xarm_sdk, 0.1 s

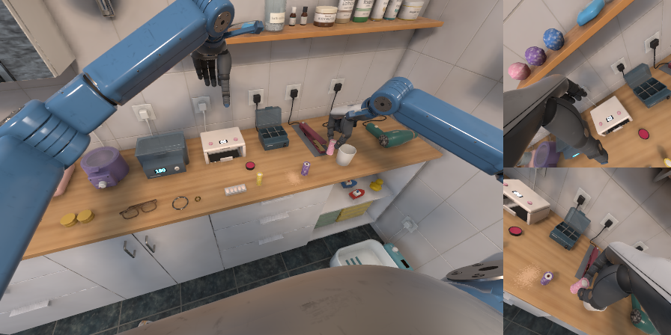R 667 -532 178, -1 0 -100, 100 1 -1, 9, tips 21 46 176, 22 88 178, 10 63 89, -14 61 79, -31 59 72. L 825 -119 374, 0 0 -100, -100 0 0, 136, tips 22 15 175, 30 -149 177, 6 -149 178, -18 -150 173, -40 -147 146. Camera 136 -27 692, 67 -19 -72, -28 -96 0
right.set_servo_cartesian([666.6, -532.3, 178.4, -179.3, 0.0, 90.3])
right.set_gripper_position(53)
right.move_thumb(21.4, 45.9, 176.5)
right.move_index(21.7, 88.1, 178.2)
right.move_middle(9.6, 63.5, 89.2)
right.move_ring(-14.1, 61.4, 79.4)
right.move_little(-31.2, 59.2, 72.1)
left.set_servo_cartesian([825.2, -118.8, 373.7, 179.9, 0.1, -90.0])
left.set_gripper_position(850)
left.move_thumb(21.5, 15.5, 175.3)
left.move_index(29.9, -148.6, 176.9)
left.move_middle(5.7, -149.1, 177.9)
left.move_ring(-17.7, -149.9, 172.6)
left.move_little(-39.8, -147.1, 145.8)

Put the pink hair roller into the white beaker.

right.set_servo_cartesian([680.4, -585.6, 177.7, -179.7, 0.3, 90.1])
right.set_gripper_position(0)
right.move_thumb(22.4, 58.4, 173.3)
right.move_index(23.3, 76.1, 175.0)
right.move_middle(9.5, 63.5, 89.1)
right.move_ring(-14.3, 61.8, 79.1)
right.move_little(-30.4, 58.6, 73.0)
left.set_servo_cartesian([825.3, -118.9, 373.6, 179.9, 0.0, -90.0])
